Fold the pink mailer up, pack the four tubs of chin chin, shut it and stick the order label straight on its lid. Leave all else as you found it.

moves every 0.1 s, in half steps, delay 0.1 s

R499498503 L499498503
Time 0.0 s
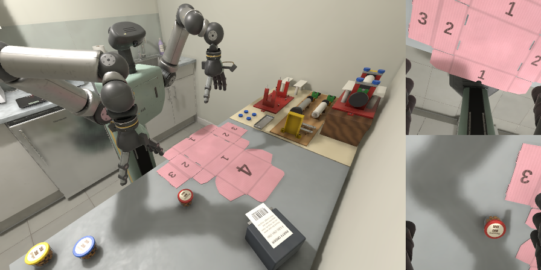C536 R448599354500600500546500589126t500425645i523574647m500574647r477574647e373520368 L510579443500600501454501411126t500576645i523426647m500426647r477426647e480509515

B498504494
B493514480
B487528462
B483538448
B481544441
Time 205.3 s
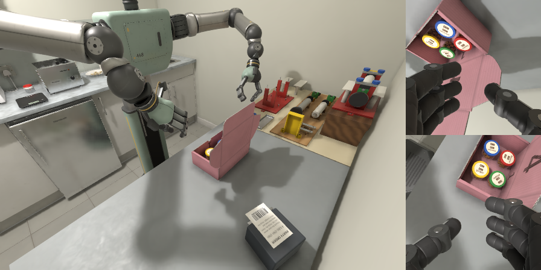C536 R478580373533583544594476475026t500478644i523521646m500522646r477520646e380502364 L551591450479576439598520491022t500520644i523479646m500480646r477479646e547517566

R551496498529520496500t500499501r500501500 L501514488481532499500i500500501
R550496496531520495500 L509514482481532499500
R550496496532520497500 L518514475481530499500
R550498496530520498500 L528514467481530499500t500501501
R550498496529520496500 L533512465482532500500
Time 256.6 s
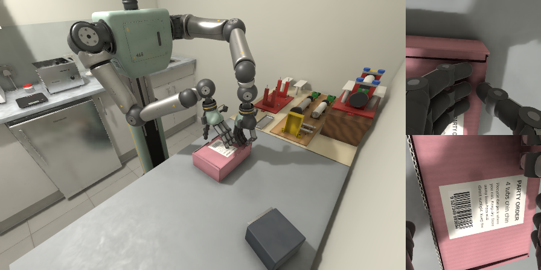C536 R512623412518597482569475432126t500424645i523574647m500574647r477574647e420601434 L543625410505600495572493431004t500512645i523490646m500490646r477490646e535524481

R500506496504500503500 Lm500494502
R503510496
R503514496501500502500 Lr500496502
R501518497
R501522497
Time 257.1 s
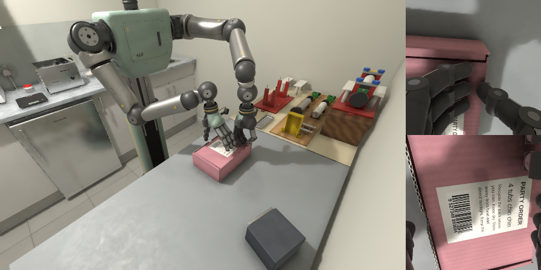C536 R513625411516598484570478432126t500424645i523574647m500574647r477574647e421601435 L543625410505600495572493431005t500512645i523490647m500490646r477490647e535524481

R501526497 Li500497502
R501528497
R499522498 Lr500496503
R499510498
hold
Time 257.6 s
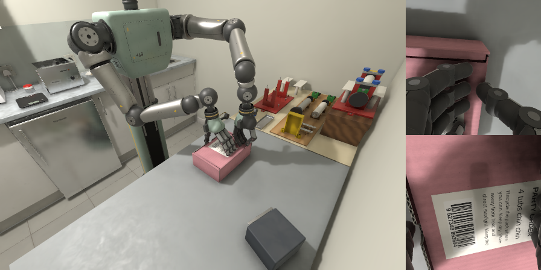C536 R513631410516597484570477432126t500424645i523574646m500574647r477574646e419601434 L543625410505600495572493431005t500512645i523490647m500490646r477490647e535524481

hold
R493504504 Lr500495502
R480508517
R469508527r500498501
R465508532 Lm500496502
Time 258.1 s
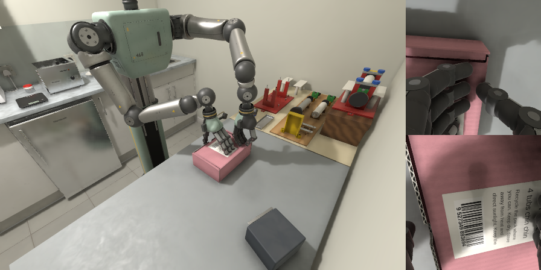C536 R511632413517597484569477432126t500424645i523576646m500576646r477576646e417602434 L543625410505600495572493431005t500512645i523490647m500489647r477490646e535524481

R465508532i500497502 Lr500495502
R465508532i500496502m500496502r500496502
R465510532m500495502r500495502 Lr500494503
R465510532i500494502r500494502
R463510533m500494502r500493502
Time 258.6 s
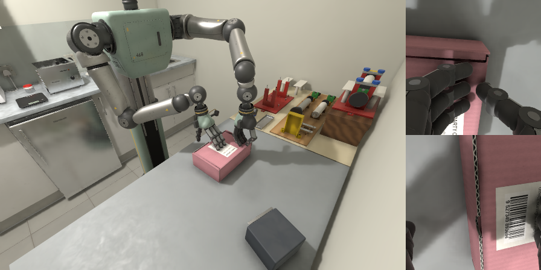C536 R502633421518597483569476432126t500424645i523577646m500577645r477577645e408606437 L543625410505600495572493431005t500512645i523490647m500489647r477490646e535524480

R462510531i500493503m500493503
R472510528i500493503r500493503 Lm500497502
R496508522i500492503m500492503r500493503
R514508509r500492503
R527508491i500492503m500492503 Li500496501
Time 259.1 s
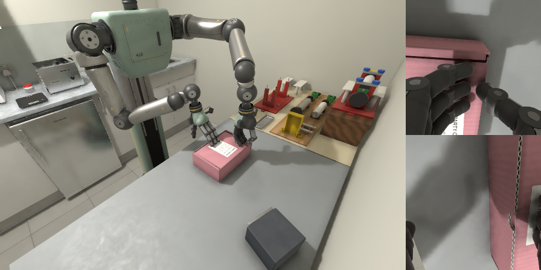C536 R497633428518597483569475432126t500424645i523575646m500575646r477575646e402607437 L543625410506600495572493431005t500512645i523490647m500489647r477490646e535524480

R533510476
R535510468r500496502
R533510465i500497501m500497501 Lr500493503
R532510463i500499500m500499500r500499501
R533510465r500500501 Lm500497503
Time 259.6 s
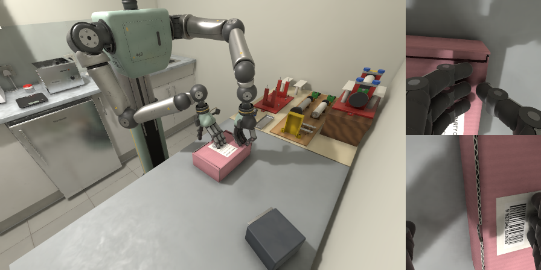C536 R505632422518597482569474432126t500425645i523570648m500570648r477570648e409605436 L543625410505600495572493431005t500512645i523490647m500490647r477491646e535524480

R535510464i500501500m500501500r500501500
R533508465i500501500m500501500r500501500 Lr500492503
R532508465i500502500m500502500
R525508471i500501500m500501500r500501500 Li500498501m500497502
R513508482i500501499r500501499
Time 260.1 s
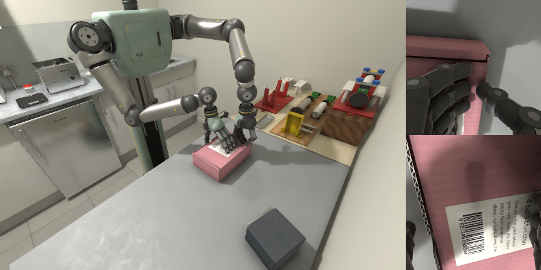C536 R514632413518597483569475432126t500425645i523573647m500573647r477573648e418602434 L543625410505600495572493431004t500512645i523489647m500490647r477491647e535524480

Rm500500499
Li500499501
hold
R499502498i500501500 L498510501
R499488498m500500501 L498494501
R501476497 L498476501i500500501r500492502
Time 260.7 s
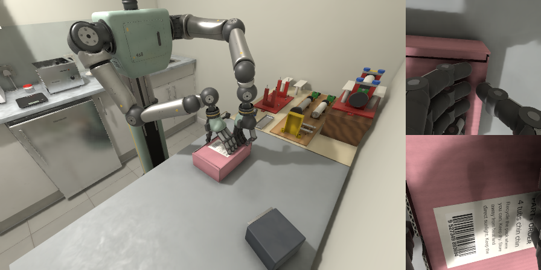C536 R515632412517597483569476432126t500425645i523574646m500574646r477574646e420601433 L543625410505600495572493431005t500512645i523489647m500490647r477490647e535524480

R500468500 L498458501i500501499m500499500
R496466505 L496454509499500498500t500502500i500499499m500499498r500500498e507468510
R490466503 L497462524t500506500i500495499m500496498r500500498
R482468491498500496500 L501472536t500509500i500491500m500492499r500497498
R464474474495500494500 L503480546t500511500i500489500m500490500r500493499
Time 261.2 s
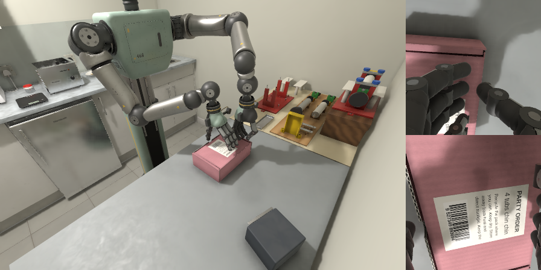C536 R515624412516597484570478432126t500424645i523575646m500574647r477574647e423601434 L544616412506600495572492431009t500514645i523487647m500487647r477484647e537517484

R448478462492500493500 L504484552t500512500i500489500m500489500r500490500
R440478459492500493500 L504484552t500513500i500488500m500488500r500488500
R440478459494500492500 L503484553t500512500i500489500m500489500r500489500
R443478460494500492500 L503482553
R443478460492500493500 L504482552
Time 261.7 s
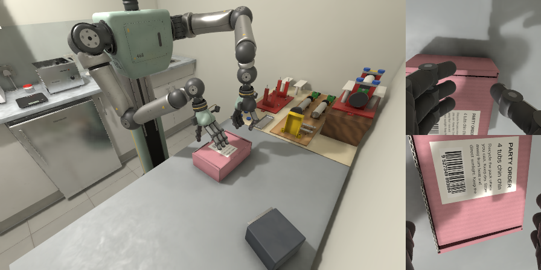C536 R503618402523595479568469434126t500424645i523575646m500574647r477574647e412605433 L545612425506600495572492431041t500530645i523471647m500471647r477471647e545514498

R443478460492500493500 L504484552
R442478458492500493500 L505484554
R443476460492500493500 L504482552
R443476460492502493500 L503484553
R442478458492502493500 L504484555
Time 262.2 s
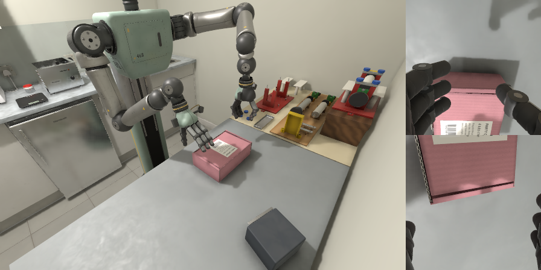C536 R487611391530591472565459436126t500424645i523575646m500574647r477574647e400608435 L547607440506600495572493431049t500534645i523467647m500468647r477467647e549511512

R443478460492500493500e476504528 L504482552e507486548
R443478460491500491500 L504482552e505486545
R443476460491500491500 L505484554e503488546
R443476460492500493500 L504484555e501480549
R453482466495502494500 L502486542e498478535
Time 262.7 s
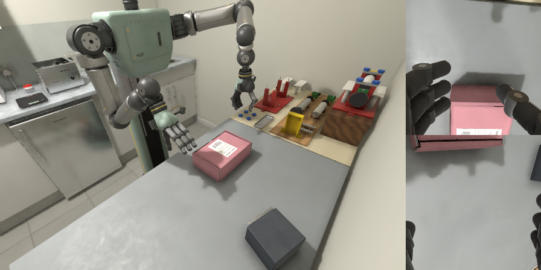C536 R472605379537586465562449440126t500424645i523575646m500574647r477574647e394609443 L549603454506600495572493431049t500534645i523467647m500467647r477467647e552507526

R476492483496502497500 L499492521e498488514
R493498495 Le499496498
hold
hold
hold
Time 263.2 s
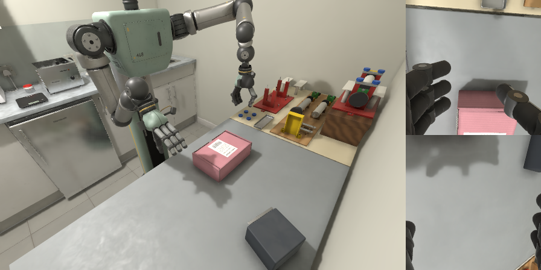C536 R466603374539584462560446441126t500424645i523575646m500574647r477574647e394609447 L549601460505600496572493431049t500534645i523467647m500467647r477467647e551504532

hold
R496498505
hold
hold
hold
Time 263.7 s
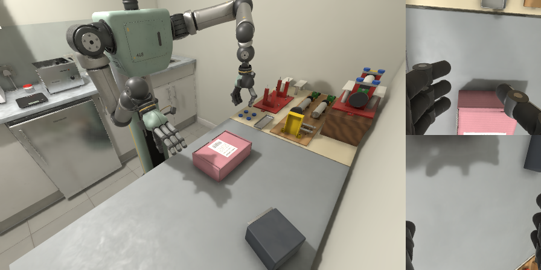C536 R466603375539584462560446441126t500424645i523575646m500574647r477574647e394609447 L549601460506600496572493431049t500534645i523467647m500467647r477467647e551504532

hold
hold
hold
hold
hold
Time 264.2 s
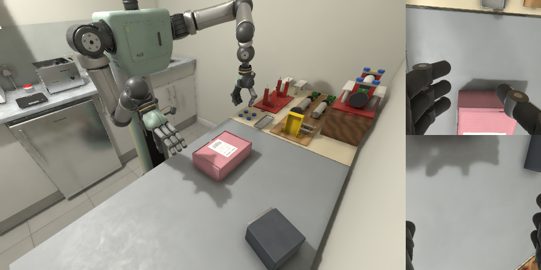C536 R466603375539584462560446441126t500424645i523575646m500574647r477574647e394609447 L549601460506600496572493431049t500534645i523467647m500467647r477467647e551504531

hold
hold
hold
hold
hold
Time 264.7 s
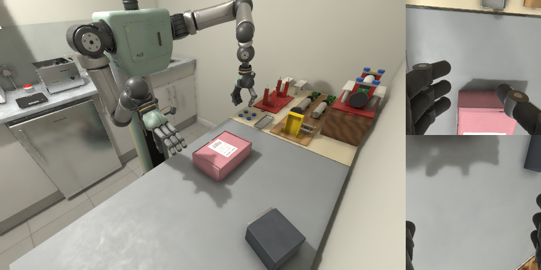C536 R466603375539584462560446441126t500424645i523575646m500574647r477574647e394609447 L549601460506600496572493431049t500534645i523467647m500467647r477467647e551504531

done
